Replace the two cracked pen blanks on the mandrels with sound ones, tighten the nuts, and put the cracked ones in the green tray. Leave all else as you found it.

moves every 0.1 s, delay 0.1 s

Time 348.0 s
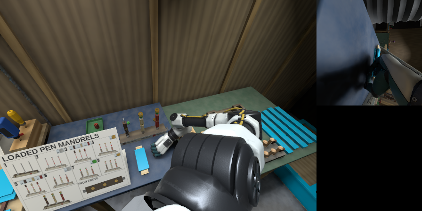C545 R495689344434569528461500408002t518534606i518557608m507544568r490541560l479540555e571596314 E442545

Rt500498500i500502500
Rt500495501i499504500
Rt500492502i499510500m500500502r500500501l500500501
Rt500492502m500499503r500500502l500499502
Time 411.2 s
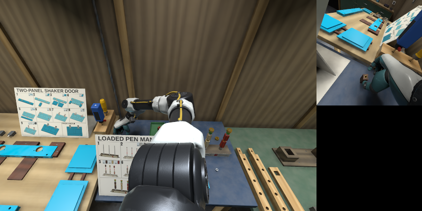C540 R449674376500596474400500501022t515521624i515572625m507543574r490540566l479539559e522586342 E421540

hold
hold
R500497498
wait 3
R500504498
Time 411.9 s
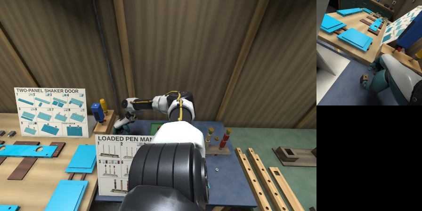C540 R449673376499596474400500501022t515521624i515572625m507543574r490540566l479539559e522586342 E421540

R499510498
R499514497
R499515498
R500516498
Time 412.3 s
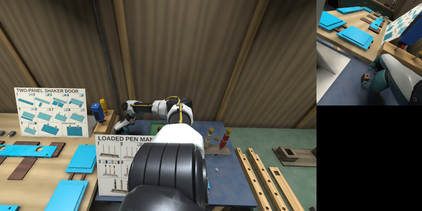C540 R449678375499596473400500501022t515521624i515572625m507543575r490540566l479539559e521591340 E421540

R500516499
R500515499
R499514498
R499508498
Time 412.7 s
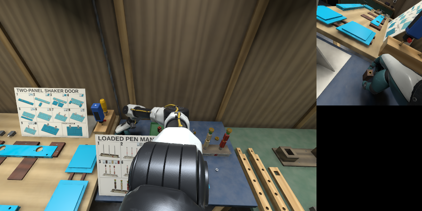C540 R449685375499596473400500501022t515521624i515572625m507543575r490540566l479539559e518599337 E421540

hold
hold
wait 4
R501498499
hold
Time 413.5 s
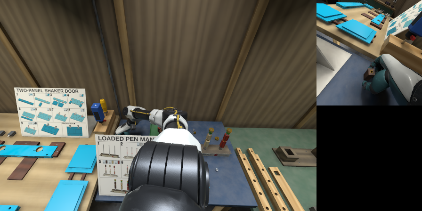C540 R449687375500596474400500501022t515521624i515572625m507543575r490540566l479539559e517601336 E421540

hold
hold
Rt500505500i500497500
R499497499
Ri500497500
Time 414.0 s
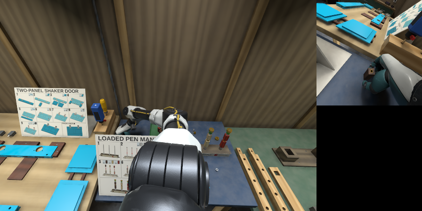C540 R449687376500596474400500501017t515525624i515570625m507543574r490540566l479539559e517601336 E421540

Rt500503500i500497500
Rt500503500i500497500
Rt500503500i500497500
Rt500503500i500497500
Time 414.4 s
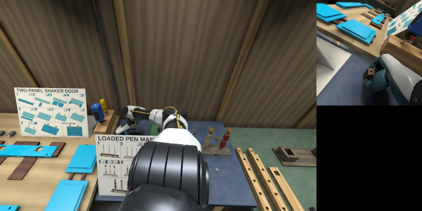C540 R449686376500596474400500501012t515528624i516567625m507543574r490540566l479539559e517601336 E421540

Rt500503500i500497500
Rt500503500i500497500
Rt500503500i500497500
Rt500503500i500496500
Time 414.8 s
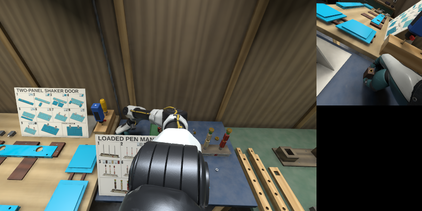C540 R449686376500596474400500501008t515531624i516564625m507543574r490540566l479539559e517601336 E421540

Rt500501500i500499500
Rt501507498i501493498m500500498r500500498l500500499
Rt501513496i502488496m500500497r500500497l500500497
Rt501514495i502486495m500500497r500500497
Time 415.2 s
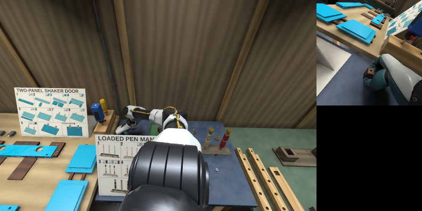C540 R449686376500596474400500501006t516532624i516563625m507544573r490540565l479539559e517601336 E421540

Rt501515495i502486495m500500497r500500497l501500497
Rm500500497r500500497
Rm500500497r500500497l501501498
Rm500500497r500500497l500500498
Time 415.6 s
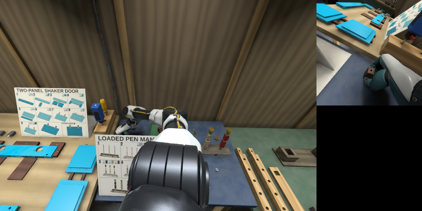C540 R449686376500596474400500501005t516533624i516562625m507544569r490540561l479539555e517601336 E421540

hold
Rm500500497r500501497l500500498
hold
R500499498m500500497l500501499
Rr499501499l500501499
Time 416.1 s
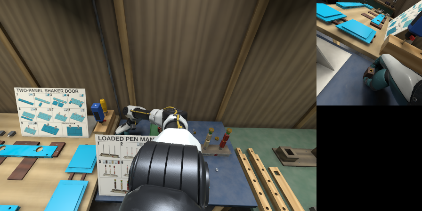C540 R449686376500596474400500501005t516533624i516562625m507544565r490541558l479539552e517601336 E421540

hold
Rm500501499r500501499l500501499
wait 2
R500487498r499501499l500501500
R498475496500499500500
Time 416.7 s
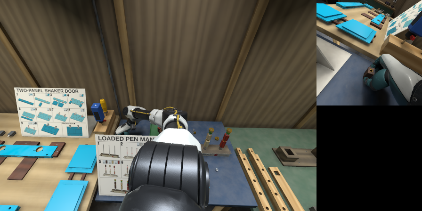C540 R449687375499596474400500501005t516533624i516562625m507545563r490542556l478541551e518600336 E421540

R490464487500495501500
R481462475498490502500
R473464465497485502500
R469466460496483502500
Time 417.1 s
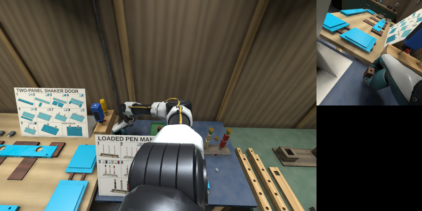C540 R444674369500596473400498492005t516533624i516562625m507545563r489543556l478542551e521590341 E421540

R466468457497481503500
R468467459498481503500
R469464461499480503500
R471459464501480503500
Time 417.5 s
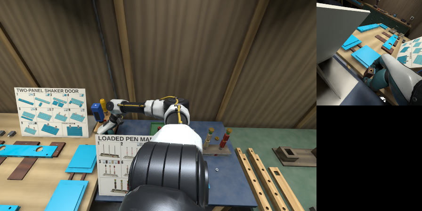C540 R433663355504595470405494470005t516533624i516562625m507545563r489543556l478542551e518592341 E421540

R472455468503481503500
R473451474505482504500
R475448483507485504500
R476444491509488504500
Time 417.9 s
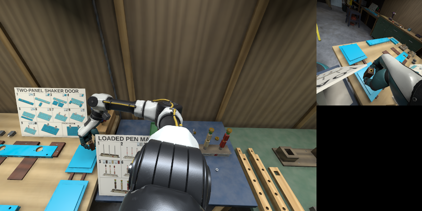C540 R420644343507597477418492443005t516533624i516562625m507545563r489543556l478542551e508596340 E421540

R479444501509493504500
R480444508508498505500
R482448511505505505500
R485455508501509503500
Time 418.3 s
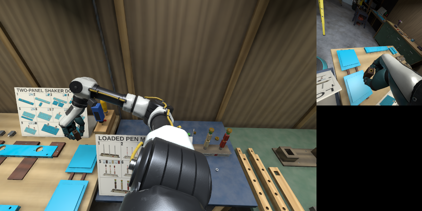C540 R412625344503599488423495436005t516533624i516562625m507545563r489543556l478542551e501594341 E421540

R497481498496509496500
R509508491492506490500
R515521497492504488500
R514517508494503491500
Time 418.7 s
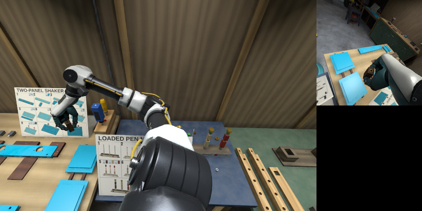C540 R410616344506599484417496445005t516533624i516562625m507545563r489543556l478542551e498592342 E421540

R509509510497502495500
R504503504
hold
hold
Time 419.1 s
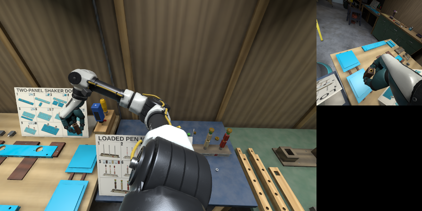C540 R415621347513597478415500447005t516533624i516562625m507545563r489543556l478542551e498593341 E421540

hold
B499499497
B496498489
B491495476
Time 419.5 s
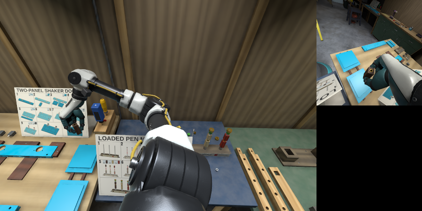C540 R415621347513597478415500447005t516533624i516562625m507545563r489543556l478542551e499593342 E421540

B486492463
B481489451
B477488441
B474487432
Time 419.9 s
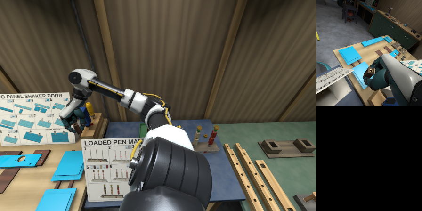C540 R415621347514597478415500447005t516533624i516562625m507545563r489543556l478542551e500592342 E421540

B472486426
B470484421
B469484418
B469484419
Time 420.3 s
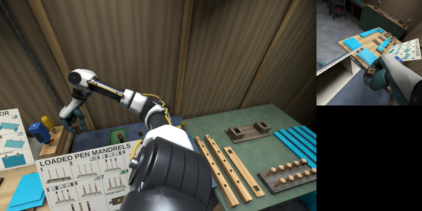C540 R415621347513597478415500447005t516533624i516562625m507545563r489543556l478542551e499593341 E421540

B470485422
B472486427
B474487433
B478488443
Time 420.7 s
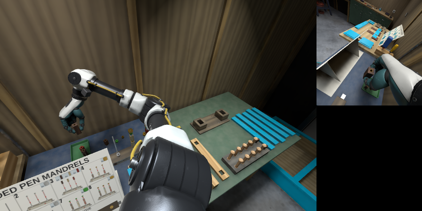C540 R414621346513597478415500447005t516533624i516562625m507545563r489543556l478542551e498593341 E421540

B482490453
B487493465
B492495477
hold
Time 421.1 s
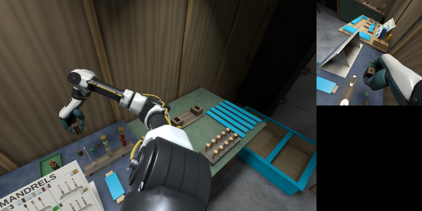C540 R414621346513597478415499447005t516533624i516562625m507545563r489543556l478542551e497593341 E421540

hold
R498499499500500499500
R499499499
hold
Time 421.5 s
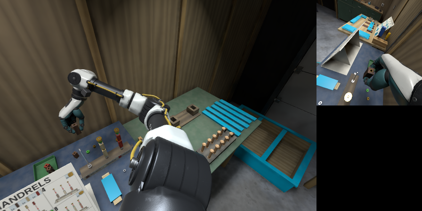C540 R414621347513597478415500447005t516533624i516562625m507545563r489543556l478542551e498593341 E421540

hold
hold
hold
Rt500514496
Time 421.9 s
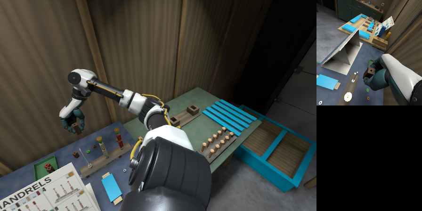C540 R414621347514597478415500448005t516533624i516562625m507545563r489543556l478542551e498593341 E421540

hold
hold
R500503489500498500500
R499510479500496500500
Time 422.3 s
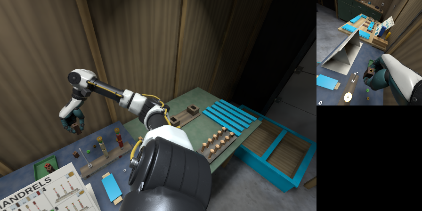C540 R414621347514597478415500448005t515533624i516562625m507545563r489543556l478542551e498593341 E421540

R498521471500493500500
R497527472500492500500
R498527481500494500500
R499521491
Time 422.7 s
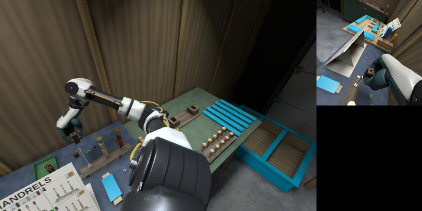C540 R414629338516597479419500441005t515533624i516562625m507545563r489543556l478542551e497599338 E421540

R500510498
hold
R501499499
hold
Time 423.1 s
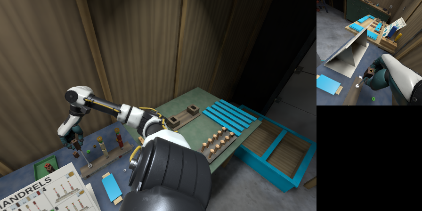C540 R413635336516597479421500439005t515533624i516562625m507545563r489543556l478542551e496603335 E421540

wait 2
R500500500
R500502500500499500500
R500503500
R500503499
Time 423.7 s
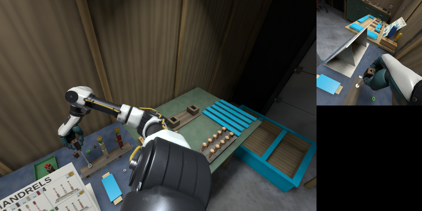C540 R413635336516597479421500439005t515533624i516562625m507545563r489543556l478542551e496604335 E421540

R500502499
R501501499
hold
hold
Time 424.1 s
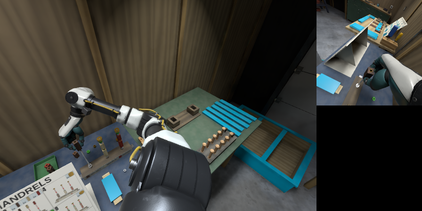C540 R413637336516597479421500438005t515533624i516562625m507545563r489543556l478542551e496604335 E421540

hold
R500503498
R500507498
R500510498
R500509499
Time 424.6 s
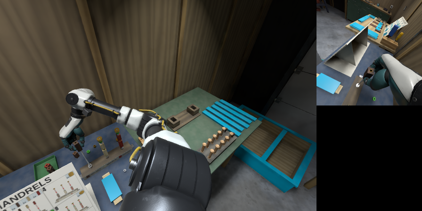C540 R413639336516597480421500438005t515533624i516562625m507545563r489543556l478542551e495606334 E421540

Rt502515495i502487496
hold
hold
R499501498
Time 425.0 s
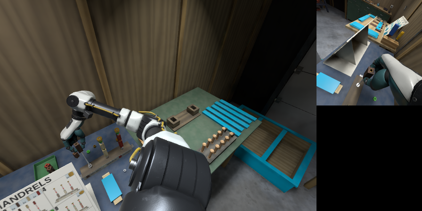C540 R413641337516597480421500438005t515533624i516562625m507545563r489543556l478542551e495606333 E421540

R499501497
R500501497
R501501497
R502501497
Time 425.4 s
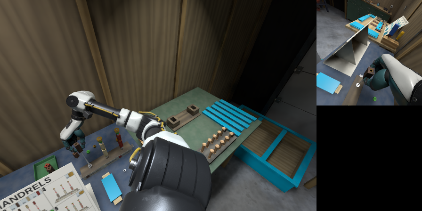C540 R413641336516597480421500438005t515532624i516561625m507545563r489543556l478542551e495606333 E421540

R502501498
R502501500
R501501501
R500501501
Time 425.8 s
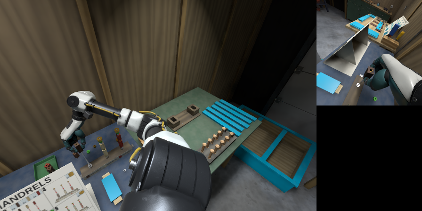C540 R413641336516597480421500438005t515533624i516562625m507545563r489543556l478542551e496606333 E421540

R498500500
R498498499
R498498498
R499498497
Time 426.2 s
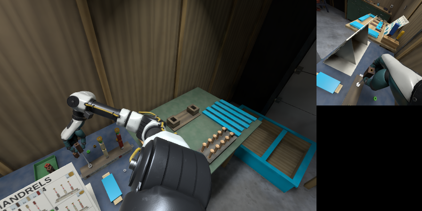C540 R413642337516596479421500438005t516533624i516562625m507545563r489543556l478542551e495606333 E421540

R499498496
R500498497
R501498498
hold
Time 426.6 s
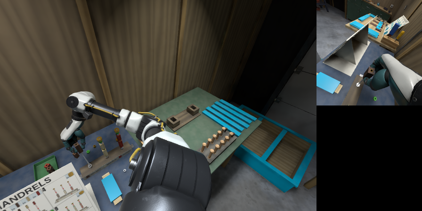C540 R413642336516597480421500438005t515533624i516561625m507545563r489543556l478542551e495607332 E421540

hold
hold
R500508499
R500518499
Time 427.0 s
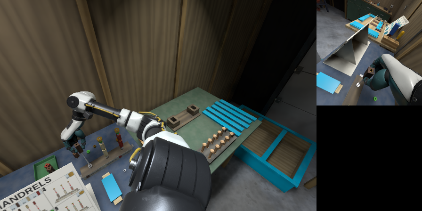C540 R413642336516597480421500438005t515533624i516562625m507545563r489543556l478542551e495606333 E421540

R500526498
R500528498
R500529498
R500529498
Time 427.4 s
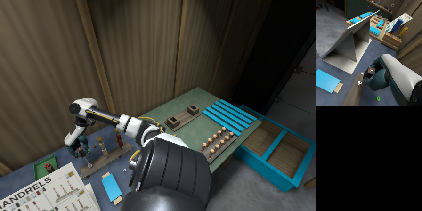C540 R413654336516597479421500438005t515533624i516562625m507545563r489543556l478542551e494611328 E421540

R500529498
R500529499
R500529499
R500526499
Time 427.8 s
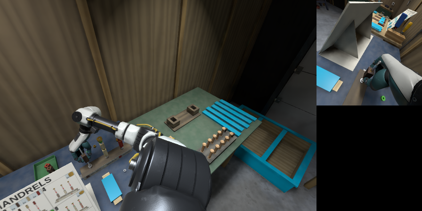C540 R413665336516596479421500438005t515533624i516562625m507545563r489543556l478542551e492615325 E421540

R500520499
R500513498t503516495i501488496
hold
R500501498
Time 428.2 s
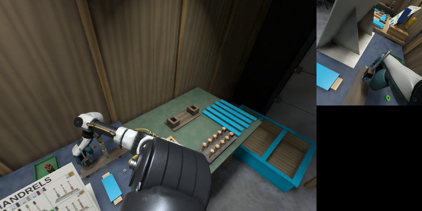C540 R413672336516596479421500438005t516533624i516562625m507545563r489543556l478542551e490617322 E421540

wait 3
Rt501508498i501494499
Rt500501500i500499500
Rt500498500i500502500
R500499499t500496500i500504500
Rt500493500i500507500m500500502r500499502l500499501
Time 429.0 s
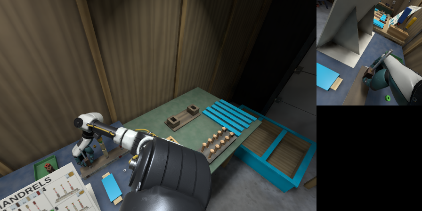C540 R413673336516597480421500438009t516530624i515563625m507545563r489543556l478542551e490618322 E421540

Rt500493500i500505500m500497504r501497503l501498505
Rt499496500m500498507r500498506l500499503
Ri500501500m499499507r500499504l501498503
R500491499m499501506l501498503
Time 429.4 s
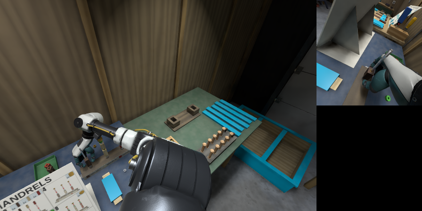C540 R413673336516597479421500438017t516524624i515569625m507542569r490540561l478540555e490618322 E421540

R500479499m500500502r500500502
R501466499m500501502r500500502
R502458499r500500502l500500502
R501454499r500500502
